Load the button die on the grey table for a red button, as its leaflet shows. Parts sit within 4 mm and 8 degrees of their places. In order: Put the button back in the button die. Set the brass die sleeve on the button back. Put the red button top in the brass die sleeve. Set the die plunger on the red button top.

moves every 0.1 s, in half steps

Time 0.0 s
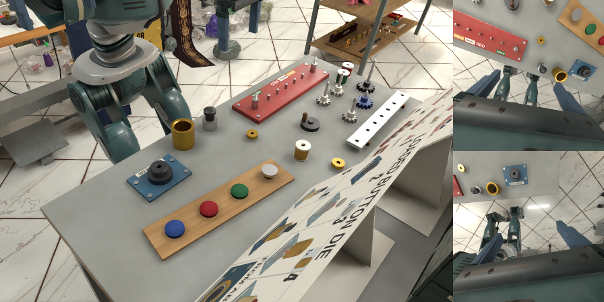C543 R428556396499600500442500419110e356517403 L508583435500600500442500418110e535546503

hold
B502498496
B509491485
B517482471
B524475458
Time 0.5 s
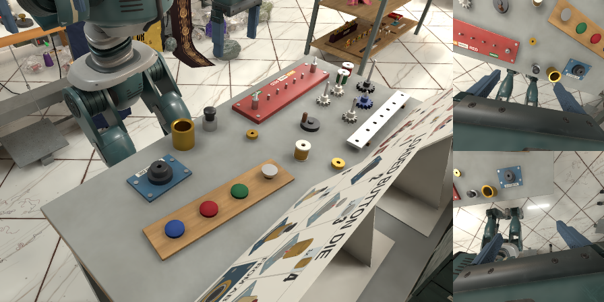C543 R423556389499600500437499422110e353517401 L505583424500600500438500422110e536546493

B528470450
B530467447
B529468449
B525472455
B519479465
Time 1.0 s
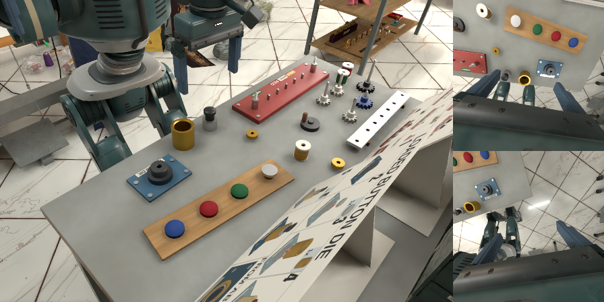C543 R406557370499600500425500434110e337517394 L493584391500600501426500433110e535546451

B512487478
B505496491
hold
hold
hold
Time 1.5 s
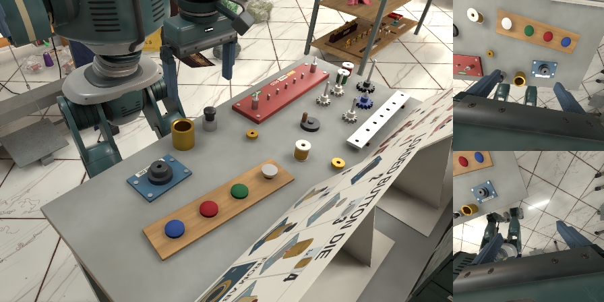C543 R402556367499600500423500437110e334517393 L490583385500600500423500436110e533546442

hold
hold
hold
E504500
E524500
E554500
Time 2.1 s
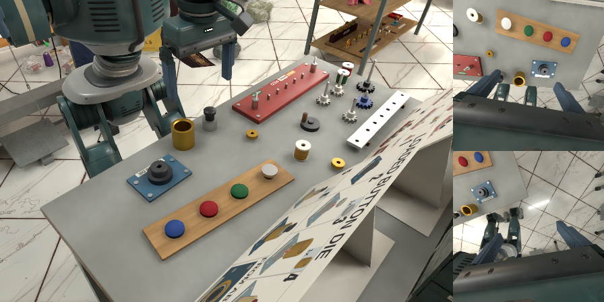C543 R402556367499600500422500437110e334517393 L490584384500600500423500436110e533546442

E581500
E591500
E578500
E550500
hold
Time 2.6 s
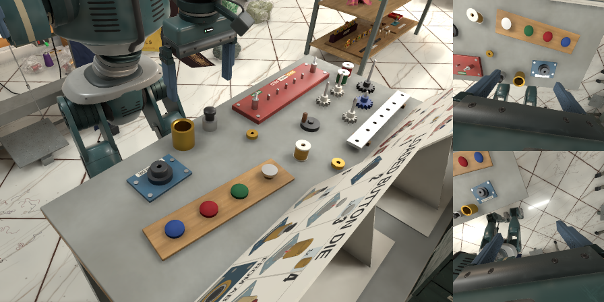C543 R402556367499600500422500437110e334517393 L490584384500600500423500436110e533546442

hold
hold
hold
hold
hold
L520510498500500500460e508496509
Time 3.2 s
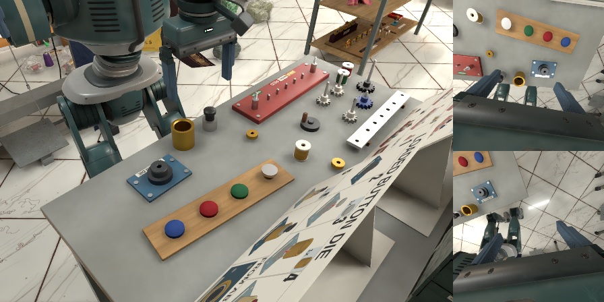C543 R402556367499600500422500437110e334517393 L490584384500600500423500436110e533546442

L542524497500500500460e517492523
L569536493500500500460e528506532
L583546492500500500460e531526529
L592558491500500500466e532536530
L592564491e528534529
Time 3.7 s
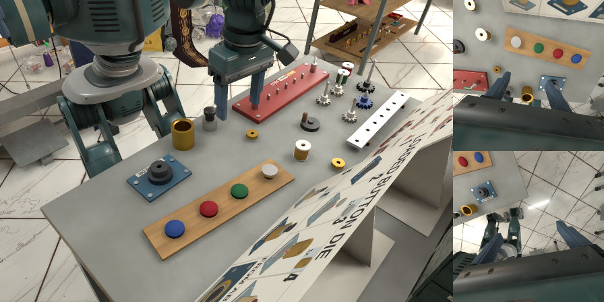C543 R402556367499600500422500437110e334517393 L507594383500600500423500436072e540550449

L586572492
L577578492
L558586494
L538586495
L518570497
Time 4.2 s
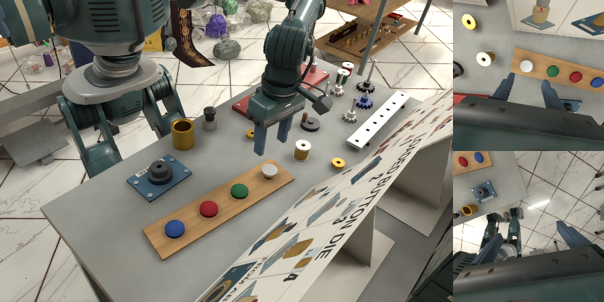C543 R402556367499600500422500437110e334517393 L526617381500600501423500436056e544561453

L506546500498500499500
L500524500
L500508500
hold
L500500500
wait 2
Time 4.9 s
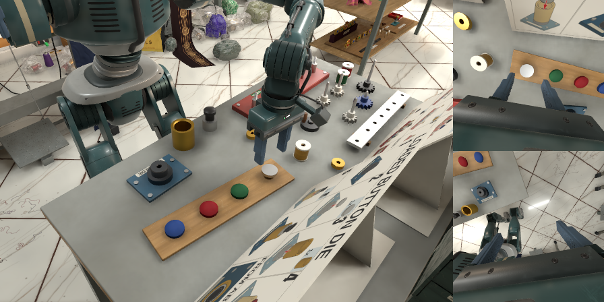C543 R402556367499600500422500437110e334517393 L526622381500600500423500436056e544564454

L502516501
L504532501
L506546502
L506548502
L504540501
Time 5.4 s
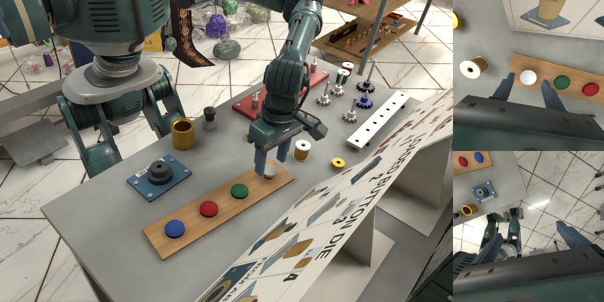C543 R402556367499600500422500437110e334517393 L527632382500600500423500436056e545569454

L502528501500500500475
L498514499
L498506499
L500502500
hold
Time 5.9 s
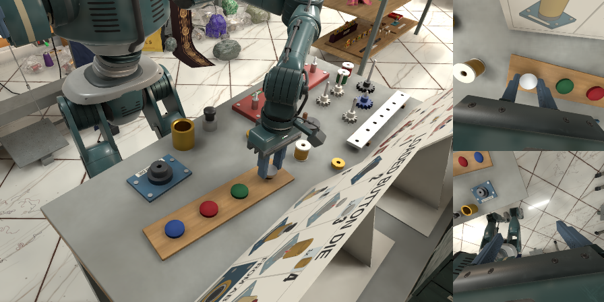C543 R402556367499600500422500437110e334517393 L527634382500600500423500436035e544571454

hold
hold
L500500500500500500495
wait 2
L500486500
L497468500
L487446500
L470436498
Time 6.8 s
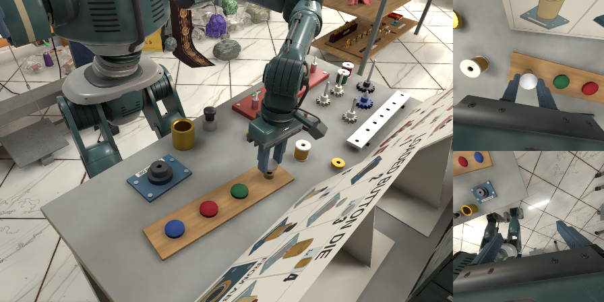C543 R402556367499600500422500437110e334517393 L526628382500600500423500436035e545568454

L440442496
L415458498
L399478498e477484465
L395492497
L393498496
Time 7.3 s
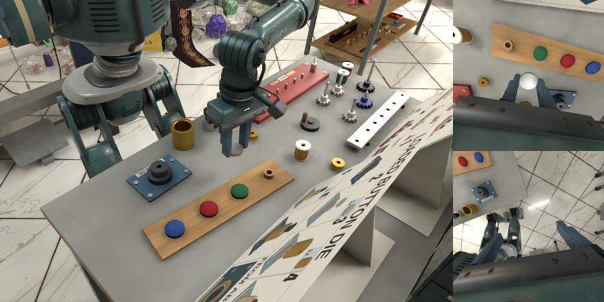C543 R402556367499600500422500437110e334517393 L504619381501600500423500436035e540563447

L393500496
L395502497
L395502497
L400504497
L410508497e451498459
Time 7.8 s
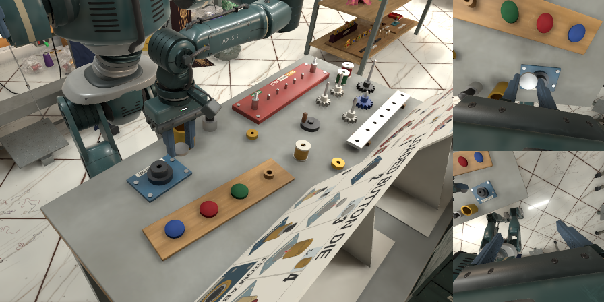C543 R402556367499600500422500437110e334517393 L476619380501600500423500436035e527564434

L436512498
L463514497
L484510500
L496506499
hold
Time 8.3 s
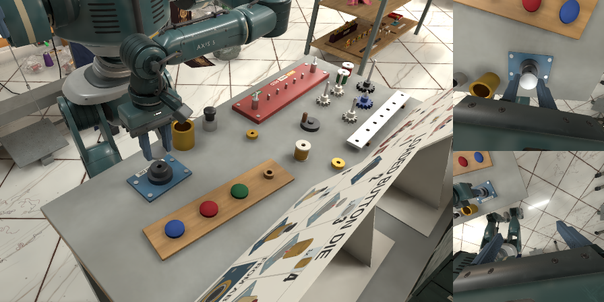C543 R402556367499600500422500437110e334518393 L467621379500600500423500436035e522565430

L500500500
hold
hold
L500514497
L500528494
L498528496
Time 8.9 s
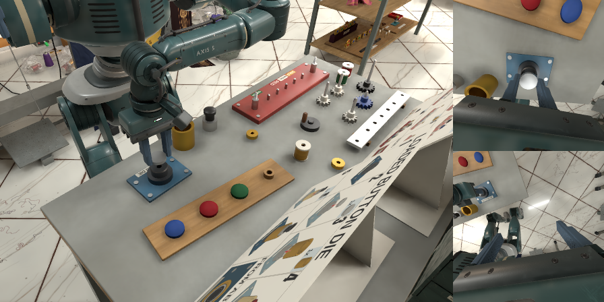C543 R402556367499600500422500437110e334518393 L467624379500600500423500436035e521567430

L500520497
L500514500
L502512501
L502512501
L500510500
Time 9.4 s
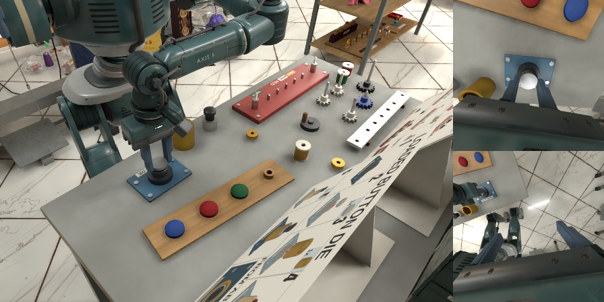C543 R402556367499600500422500437110e334518393 L467629379500600500423500436035e521569430

L500506500
hold
hold
L500500500500500500513
hold
hold
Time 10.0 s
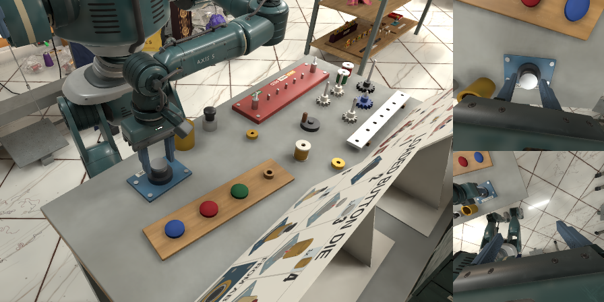C543 R402556367499600500422500437110e334518393 L467629379500600500423500436048e521569430

hold
L500490500500500500528
L502468501
L506450518
L515440544
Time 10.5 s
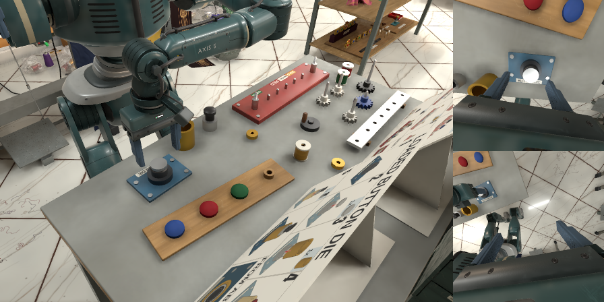C543 R402556367499600500422500437110e334518393 L467622381500600500423500436076e522567430

L524448570
L530470588e561482549
L533490597e561492555
L532504595e556500558
L525514579e542504549
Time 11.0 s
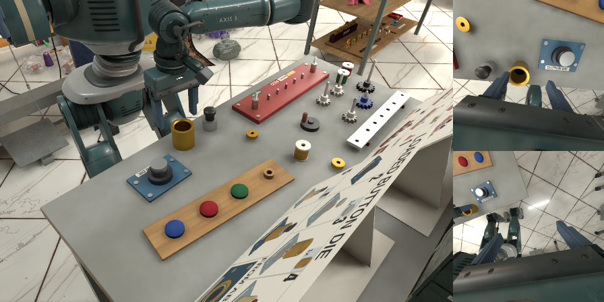C543 R402556367499600500422500437110e334517393 L475617404500600499423500436076e537563443

L515516550e525506532
L508514525
L502510510
L502504504
hold
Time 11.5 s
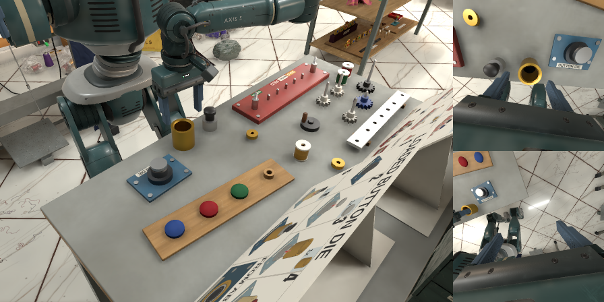C543 R402556367499600500422500437110e334517393 L477619409500600500423500436076e541564448

hold
hold
L498516496
L495532493
L497542495
L500544497
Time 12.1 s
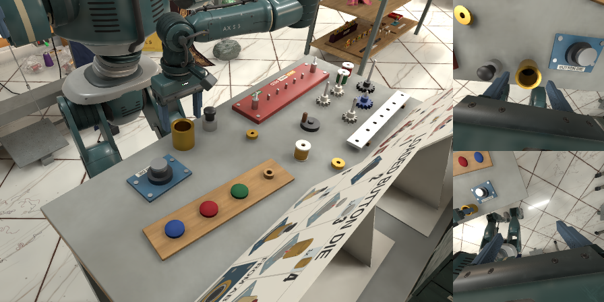C543 R402556367499600500422500437110e334517393 L476625408500600500423500436076e540567447

L500538500
L499526502
L500512500
hold
hold
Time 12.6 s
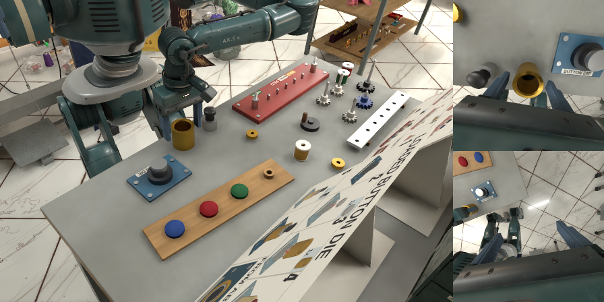C543 R402556367499600500422500437110e334517393 L476631408500600500423500436076e540571447

hold
L500502500500500500472
hold
L500502500
hold
hold
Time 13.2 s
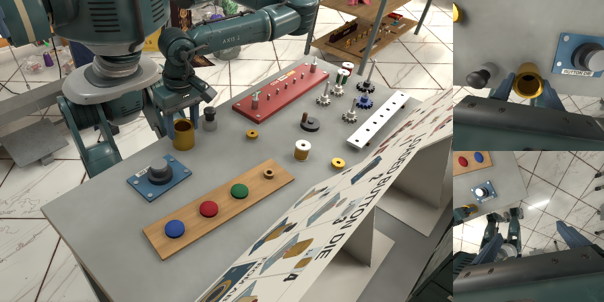C543 R402556367499600500422500437110e334517393 L476631408500600500423500436055e540571447

hold
L500500500500500500492
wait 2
L500482500
L500462497
L498436490
L493420481
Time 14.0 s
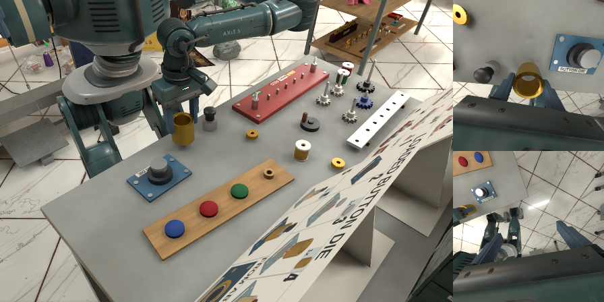C543 R402556367499600500422500437110e334517393 L476624408500600500423500436055e540567447

L485420459
L479434438
L472460421
L470482414e448486450
L472498416e445490453
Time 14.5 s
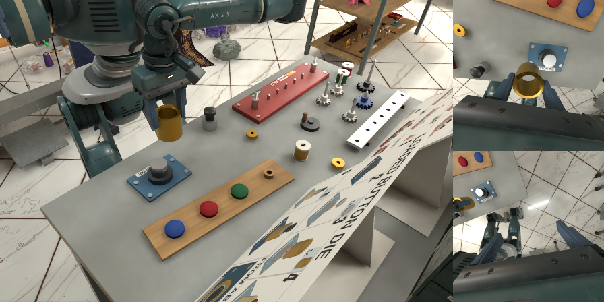C543 R402556367499600500422499437110e334517393 L470610391500600501423501436055e529560436

L475504424
L483512446
L490514468
L498510487
L498502496
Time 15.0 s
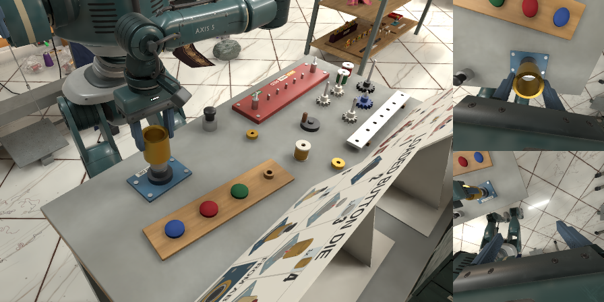C543 R402556367499600500422500437110e334517393 L467613379500600500423500436055e521560430

L500500500
hold
hold
hold
hold
L500514500
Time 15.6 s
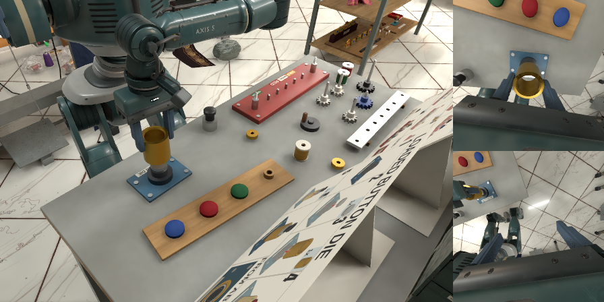C543 R402556367499600500422500437110e334518393 L467613379500600500423500436055e521561430

L500528500
L500530500
L500522500
L499518502
L499516502
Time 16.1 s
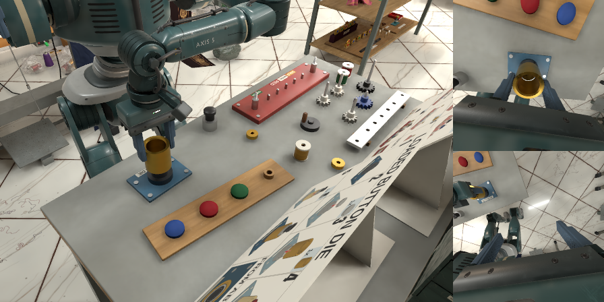C543 R402556367499600500422500437110e334518393 L466620379500600500423500436055e521564430

L500516500
L500516500
L500516500
L500514500
L500508500
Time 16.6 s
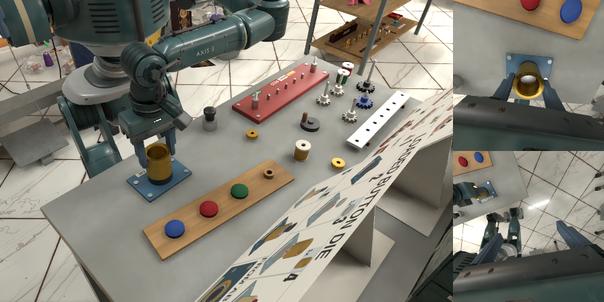C543 R402556367499600500422500437110e334518393 L467625379500600500423500436055e521567430

hold
hold
L500500500500500500513
hold
hold
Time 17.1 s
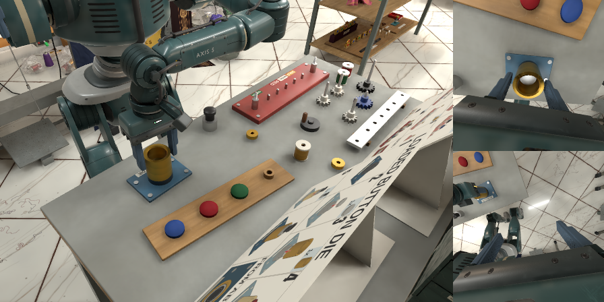C543 R402556367499600500422500437110e334517393 L466625379500600500423500436068e521567430

hold
L500490500
L500468500
L513450490500500500490
L536442473e506468502
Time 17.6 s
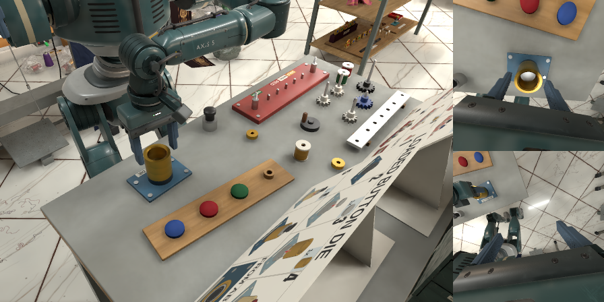C543 R402556367499600500422500437110e334518393 L467619378500600500423500436064e521565430

L557452454e505470504
L575474440e500480500
L581500435
L584512432
L570536442
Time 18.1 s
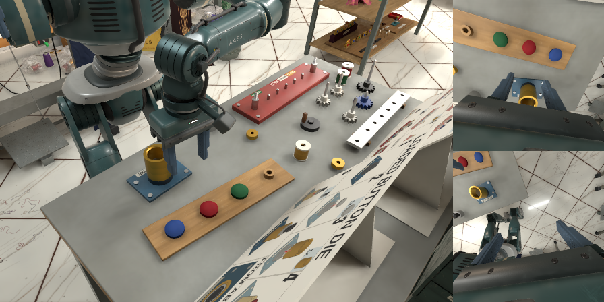C543 R402556367499600500422500437110e334517393 L486614363500600500423500436058e521561429

L554560454
L532568472
L513556488
L501536498
L499516502
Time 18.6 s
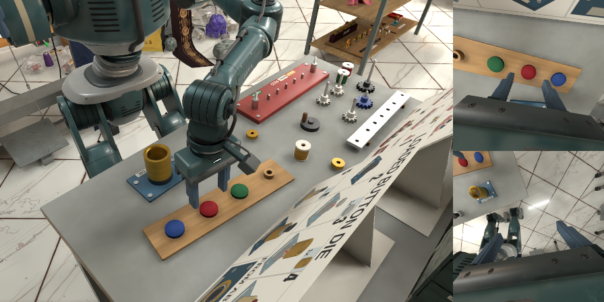C543 R402556367499600500422500437110e334517393 L494628357500600500423500436058e517569428

L500504500
hold
hold
hold
L498520499
L498538499
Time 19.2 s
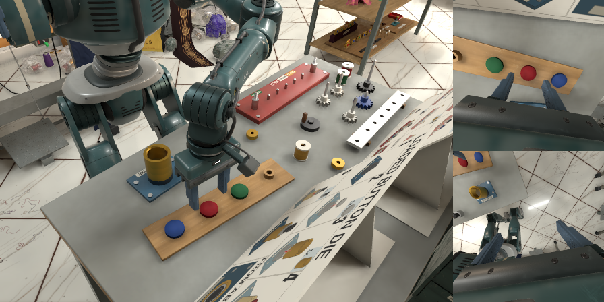C543 R402556367499600500422500437110e334517393 L494630356500600500423500436058e517570428

L500542500e496516499
L501532498499500502475e497510497
L501520498
L500510500500500500500
hold
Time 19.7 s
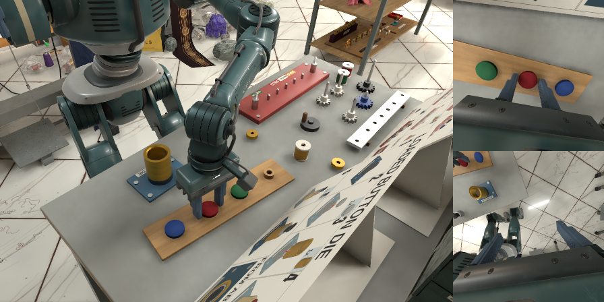C543 R402556367499600500422500437110e334517393 L494637356500600500423500436038e516573427

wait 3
L500500500500500500496
hold
hold
L500478500
L499450502
L496420505
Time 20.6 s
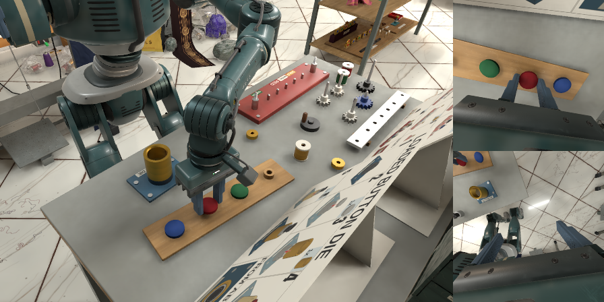C543 R402556367499600500422500437110e334517393 L494632356500600500423500436037e517571428

L488404511
Re499500502 L468406525e515448507
L448420543
L430448558
L419476568
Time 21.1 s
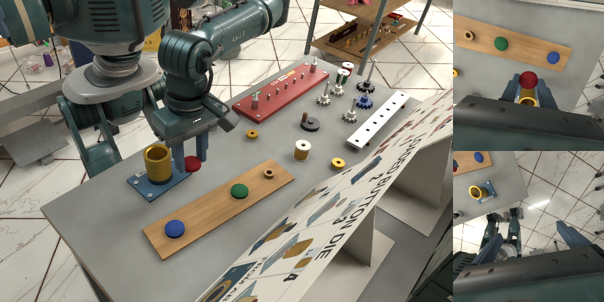C543 R402556367499600500422500437110e334517393 L484611365500600499423500436037e521560430

L418496569
L423506563e498500499
L443514546e494502495
L467518527e494504498
L484514513
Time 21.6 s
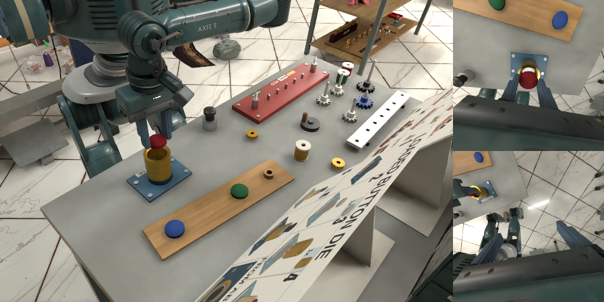C543 R402556367499600500422500437110e334517393 L467612378500600500423500436037e521560430

hold
hold
hold
hold
L498516499
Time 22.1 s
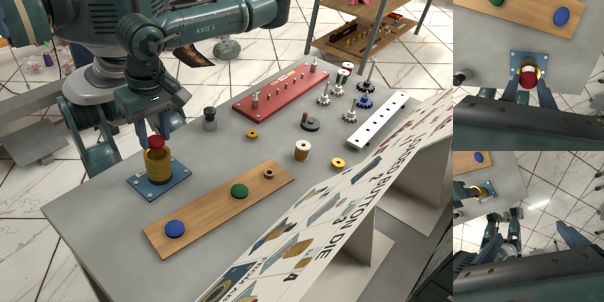C543 R402556367499600500422500437110e334518394 L466613379500600500423500436037e521560430

L498530499
L500530500
L501520498
L501514498
L500512500500500500513
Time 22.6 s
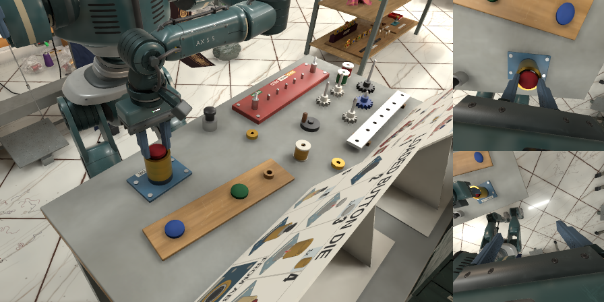C543 R402556367499600500422500437110e334518394 L466619378500600500423500436038e521564430

hold
hold
hold
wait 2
L505484507
L509468518500500500503
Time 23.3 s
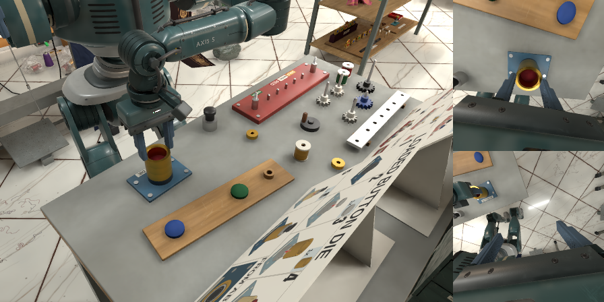C543 R402556367499600500422500437110e334518394 L466619379500600500423500436050e522563430

L522466542
L537474565
L548484580
L550492587e566494564
Re500500500 L550498590e562494569
